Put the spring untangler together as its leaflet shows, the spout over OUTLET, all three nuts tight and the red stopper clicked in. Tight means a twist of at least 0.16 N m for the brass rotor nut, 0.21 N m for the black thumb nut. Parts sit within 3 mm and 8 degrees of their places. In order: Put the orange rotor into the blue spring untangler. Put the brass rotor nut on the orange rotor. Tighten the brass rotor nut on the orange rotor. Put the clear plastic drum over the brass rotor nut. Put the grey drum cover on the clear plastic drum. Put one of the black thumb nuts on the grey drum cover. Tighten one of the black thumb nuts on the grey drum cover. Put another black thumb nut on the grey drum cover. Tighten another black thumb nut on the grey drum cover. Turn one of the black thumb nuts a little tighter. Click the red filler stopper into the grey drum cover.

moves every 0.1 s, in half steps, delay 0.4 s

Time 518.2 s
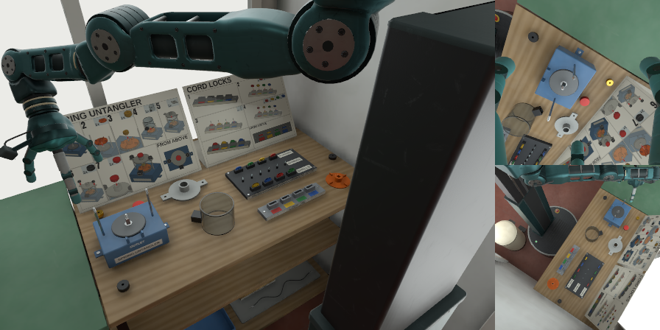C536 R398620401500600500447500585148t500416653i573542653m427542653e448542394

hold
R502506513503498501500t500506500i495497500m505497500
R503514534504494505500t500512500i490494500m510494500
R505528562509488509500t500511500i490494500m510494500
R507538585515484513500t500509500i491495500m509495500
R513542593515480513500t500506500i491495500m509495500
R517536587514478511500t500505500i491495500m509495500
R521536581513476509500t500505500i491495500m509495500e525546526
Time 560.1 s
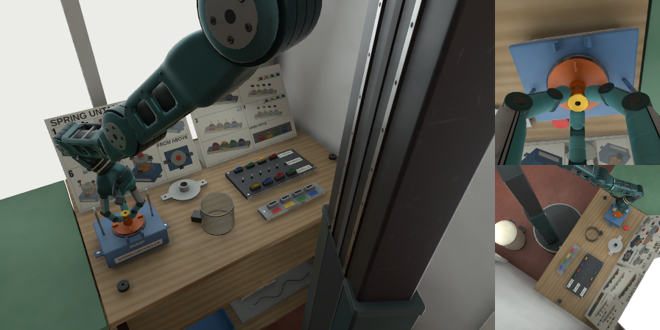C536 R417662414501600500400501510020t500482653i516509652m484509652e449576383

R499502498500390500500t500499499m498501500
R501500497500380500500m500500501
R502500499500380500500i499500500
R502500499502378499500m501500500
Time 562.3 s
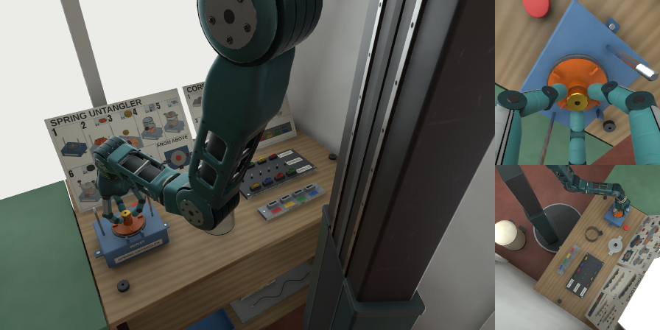C536 R417662414500600501561500421029t500477652i520511652m480511652e482601362

R500500500498502501500t500504500i496498500m503498500
R500500500498504501500t500499500i501500500m504498500
R500500500500512500500
R500500500500526500500t500504499i496498499m503498499
R500500500500556500500t500509497i489494496m508495496
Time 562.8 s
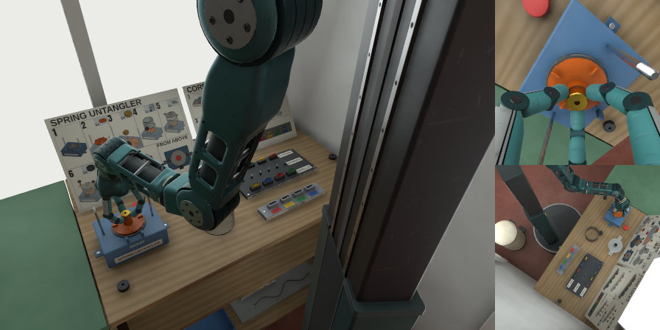C536 R417662414500600500561500421024t500479653i517510653m483510652e482601362

R500500500499588498500
R500500500499608498500t500509496i490494495m509495495
R500500500500618500500t500511495i489494494m511494494
R500500500502622499500t500512495i487493493m513492493
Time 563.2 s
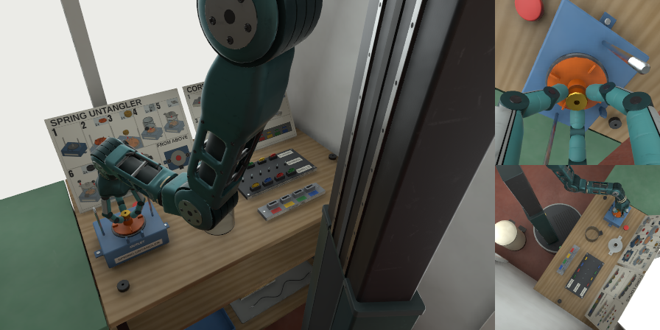C536 R417662413500600500543500410022t500480653i516509652m484509652e480601362

R500500500502624499500t500513494i485492492m515491492
R500500500500622500500t500514493i484491490m517490490
R500500500498622501500t500515493i482490490
R500498500497624499500i483490490
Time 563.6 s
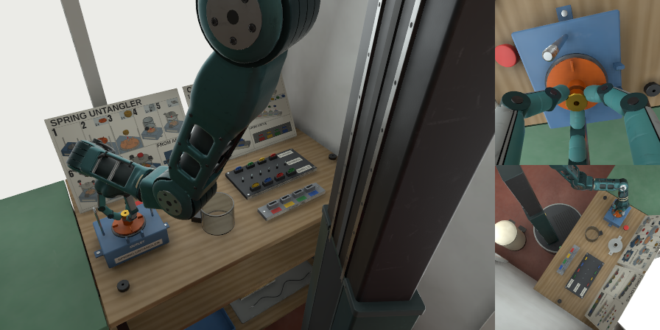C536 R417662414500600499463499407020t500481652i515509652m484509652e468596366

R501498502499622498500m517490490
R503498501499586498500
R502498499499540498500
R502498499
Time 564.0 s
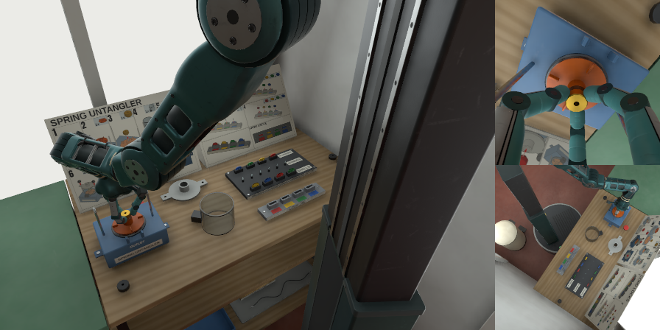C536 R417662414499600500404499471020t500481652i515509652m485509652e454584376

Ri483491490m516490490
Rt500512495i485493492m514491492
Rt500505498i493497497m507496497
R502498499500496500500t500499500i500500501m500500501
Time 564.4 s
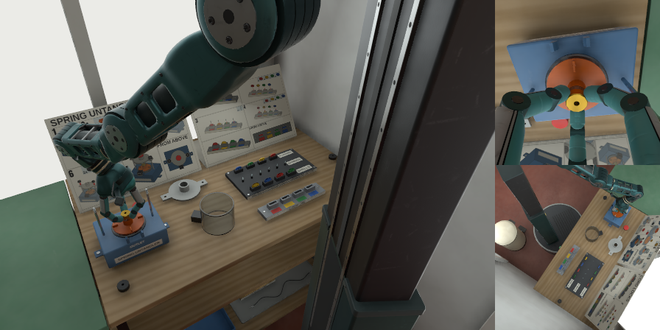C536 R417662414500600500401500510020t500481652i515509652m485509652e449577383

R502498499501488502500i501500500m499500500
R502500499501478502500t500498499i501501499m499501499
R502502499500446500500t500498500i501501499m499501499
R500500500500406500500i502501499m499501499
R499500498500384500500t500499500
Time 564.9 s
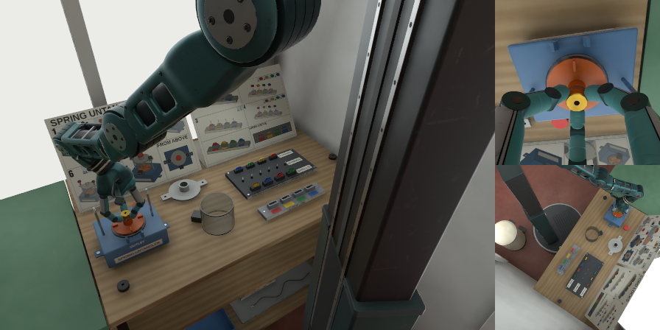C536 R417662414500600500400500507023t500479653i517510653m483510653e450578382

R501500497502378499500i502501500m499501500
R502500499503378501500t500499500
R502500499501378502500m499501500
R500500500501378502500m499501501
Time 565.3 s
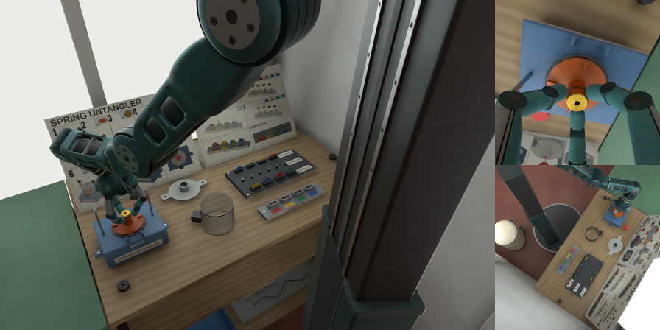C536 R417662414500600499413499451027t500478652i518511652m482511652e457587374

R500500500501378502500
R501500502501382502500
R501500502501388502500
R498500501502412504500
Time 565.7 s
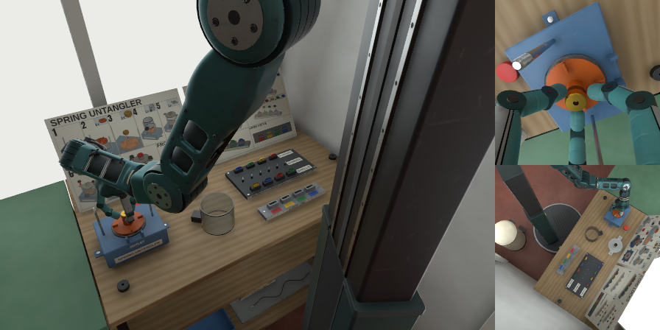C536 R417662413501600499483499402029t500477652i519511652m481511652e471597365

R498500501502452504500
hold
hold
R500500500i501501501
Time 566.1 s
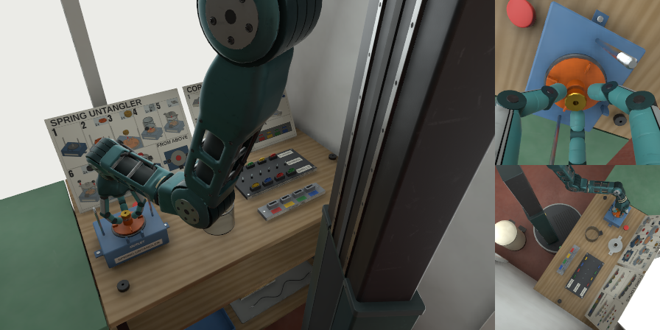C536 R417662413501600500557499418030t500477652i520511652m480512653e481601362

Rt500505500i497498501m505497500
hold
R500500500500502500500i495497500m505497500
R500502500499504498500t500499500i495497500m501499500
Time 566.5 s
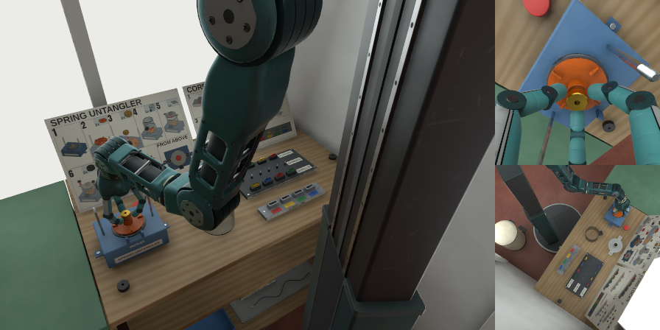C536 R417662414500600500562500422030t500477652i520511652m480512653e482601362

R500502500499508498500t500504498i495497497m505497497
R500500500500514500500t500510496i489493494m513493493
R499500498500536500500t500513495i487492492m515491492
R499500498500570500500t500512495
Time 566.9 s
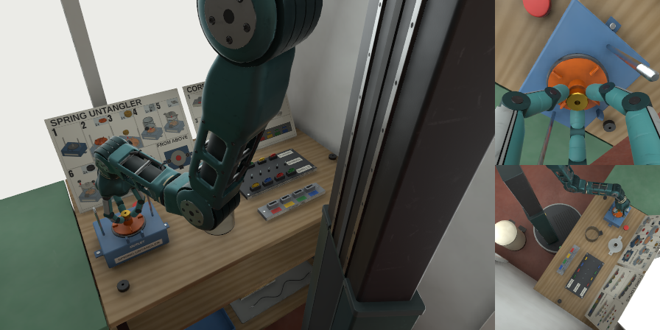C536 R417662414500600500561500421024t500480653i517510653m483510653e482601362

R500500500500598500500
R500500500500614500500t500513494i486492492m515491491
R500500500500620500500t500514493i484491491m517489490
R500500500500622500500t500515493i483490490m519488489
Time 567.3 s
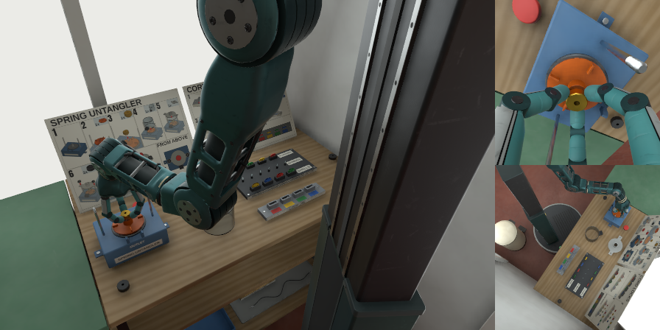C536 R417662414500600499537499407021t500481652i516509652m484509652e479601362

R500500500499622498500m519488489
R500498500499622498500m519488489
R500498500499624498500m519488489
R500500500499622498500
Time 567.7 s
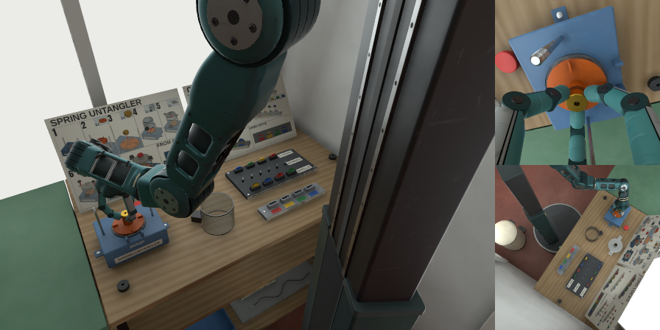C536 R417662414499600499455499411020t500481652i515509652m484509652e467595367

R500498500499610498500
R502498499499568498500
R502498499500526500500
Rt500513494i486491492m516489491
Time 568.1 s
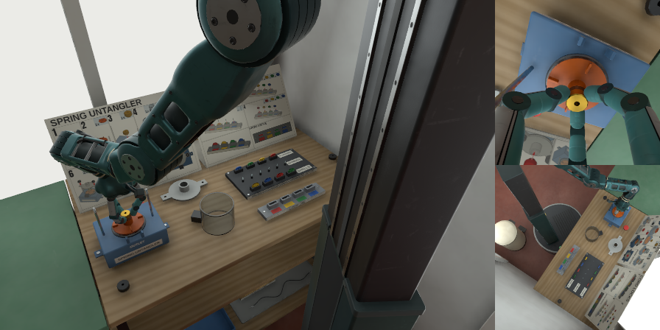C536 R417663414500600500402499479020t500481652i515509652m484509652e453583378

Rt500510496i488493494m513491493
Rt500507497i492495496m509493495
Rt500502499i497498499m503498499
R502500499500494500500t500499500i501500500m500500499
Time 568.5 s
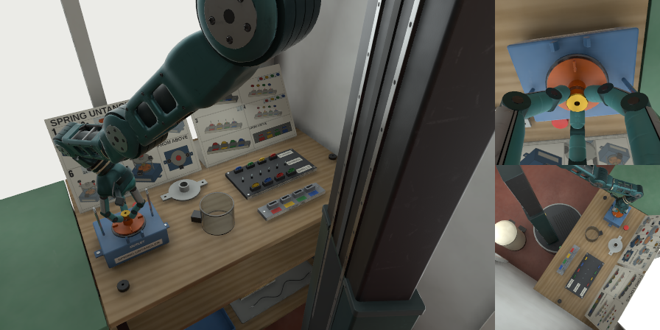C536 R417662414500600500400500510020t500481652i515509652m484509652e450578382

R502500499500484500500t500499500m499500500
R500500500500468500500t500498500i501501500m499501500
R499500498500432500500t500498500i501501500m499501500
R499500498500396500500i501501499m499501499
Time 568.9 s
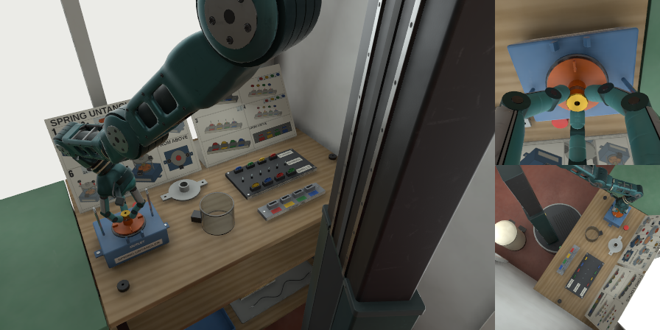C536 R417662414500600500400500508023t500480652i517510653m483510653e450578382

R502500499500380500500i502501499
R502500499500378500500m498501500
R500500500502378499500t500499500
R500500500503378501500
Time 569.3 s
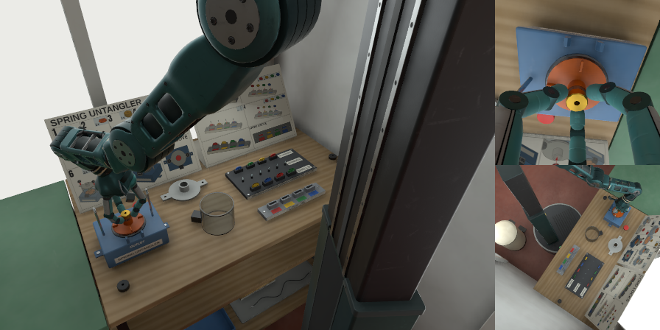C536 R417662414500600499407499463027t500478652i518511653m482511653e455585375

R500500500501378502500i501500501
R502500499501380502500
R500500500501384502500
R500500500501392502500
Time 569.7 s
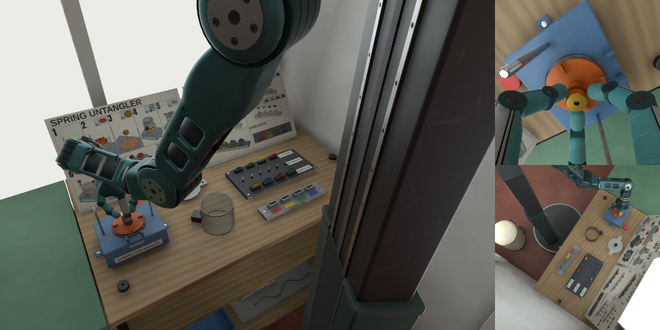C536 R417662414501600499470499405029t500477652i520511652m480511652e469596366

R498500501501428502500
R499500503501470502500
hold
hold
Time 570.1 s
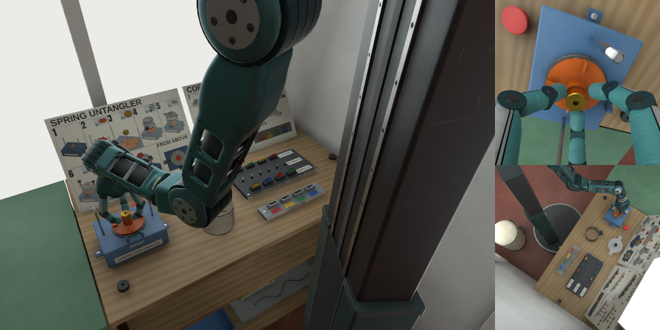C536 R417662413501600500551499414030t500477652i520512653m480512653e480601362

Rt500502500i498499500m502499500
Rt500505500i495497500m504497500
R502500499500502500500
R501500497500506500500t500505500i495497500m505497500
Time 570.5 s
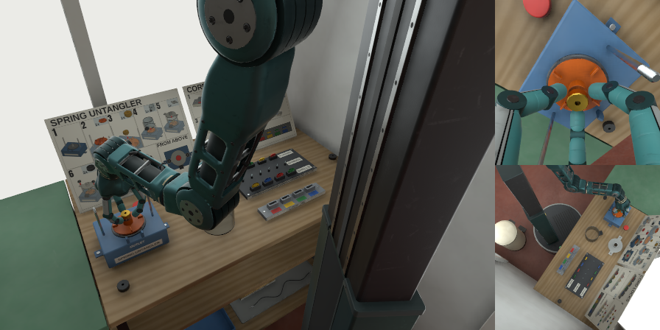C536 R417662414501600501562500421030t500477652i520512653m480512653e482601362

R499502498500512500500t500501499i498499499m502499499
R499502498498524501500t500507497i491495496m508495496
R502502499498556501500t500512494i484491491m515491491
R500500500500588500500t500516492i480489488m519489489
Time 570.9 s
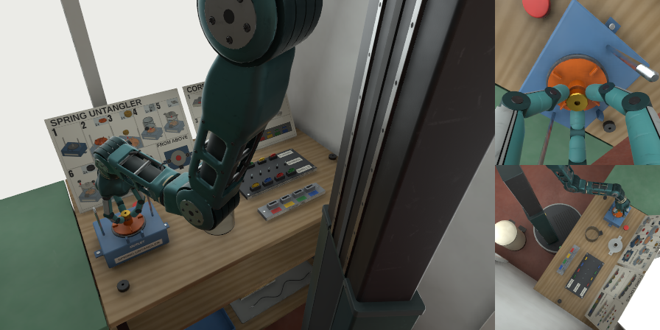C536 R417662414500600501560500420023t500480653i517510653m483510653e482601362

R499500498499608498500
R499500498499618498500
R499500498500624500500i483490490
R500500500502624499500
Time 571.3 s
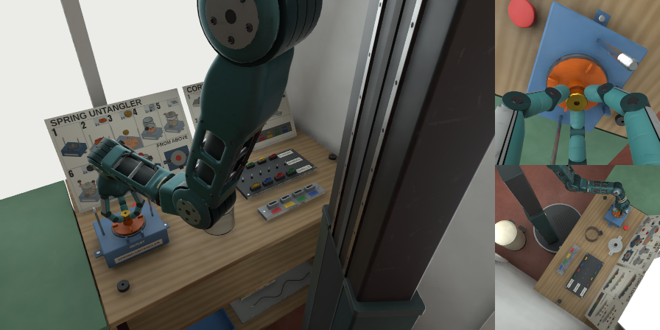C536 R417662414500600500526500404020t500481652i515509652m484509652e478600362

R500500500499622498500
R500500500497622499500
R500500500499624498500
R500498500499622498500
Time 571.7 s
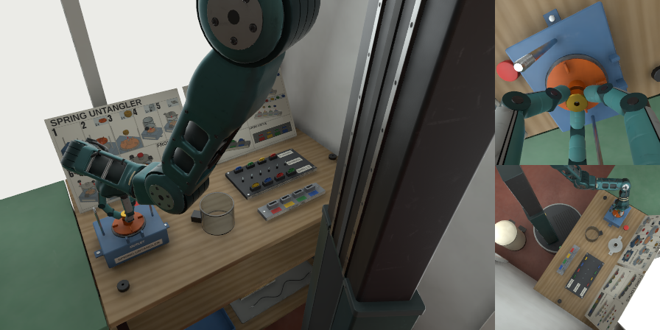C536 R417663414499600500443500418020t500481652i515509652m484509652e465593368

R500498500499586498500
R502498499500540500500
R502498499t500514494m517489490
Rt500510496i488492494m512492494
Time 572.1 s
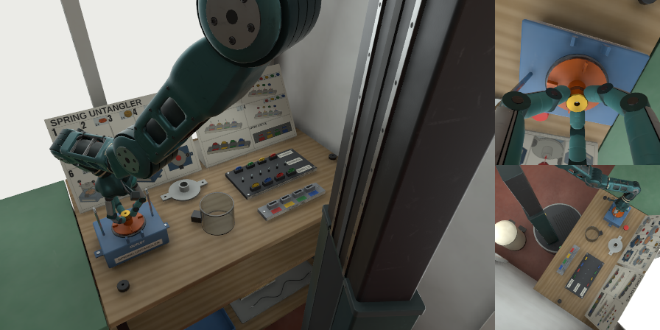C536 R417663414500600500400500492020t500481652i515509652m484509652e451580380

Rt500509496i489493494m511493494
Rt500504498i495497497m505496497
R500500500500498500500t500500499i500500499m501500500
R500500500500490500500t500499500i501500500m499500500
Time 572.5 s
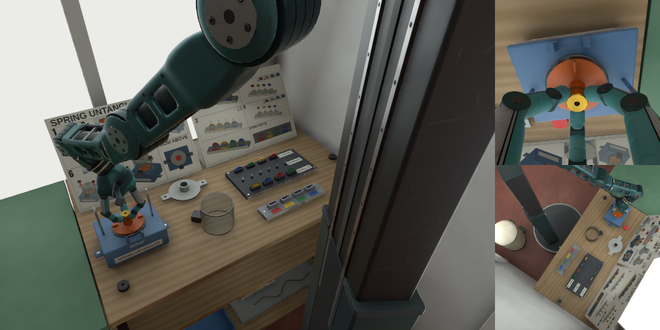C536 R417662414500600500400500510020t500481652i515509652m484509652e450578382

R502500499500478500500t500498500i501501500m499501500
R500500500500446500500t500498500i501501500m498501500
R499500498500408500500t500498500i501501500
R499500498500384500500t500499500
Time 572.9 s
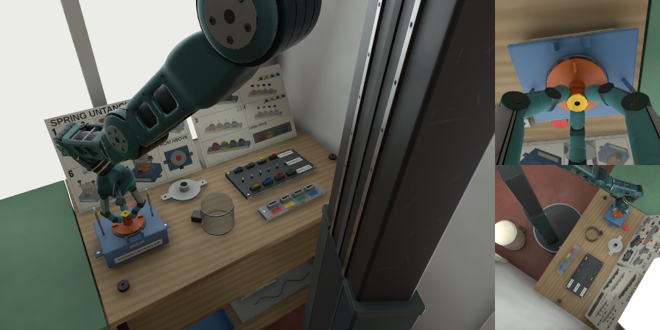C536 R417662414500600500400500507023t500480652i517510652m483510653e450578382

R502500499500378500500i501501500m499501500
R502500499502378499500i502501500
R502500499503378501500t500499500
R500500500501378502500
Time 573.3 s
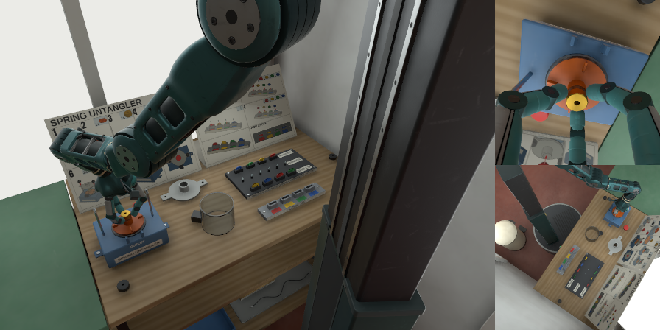C536 R417662414500600499413499451027t500478652i518511653m481511653e457587374

R500500500501378502500
R500500500501382502500m499500500
R500500500501388502500
R498500501501412502500
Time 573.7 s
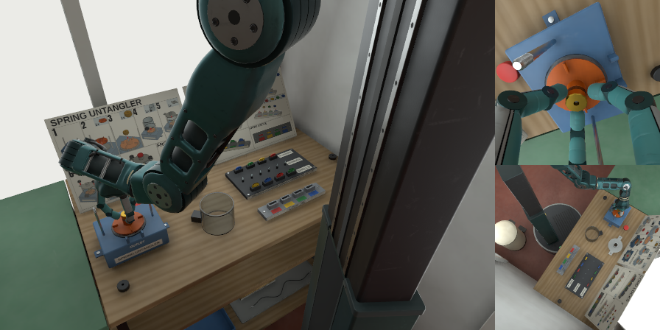C536 R417662413501600499483499401029t500477652i520512653m480511653e471597365

R499500503501454502500
hold
hold
R499500498
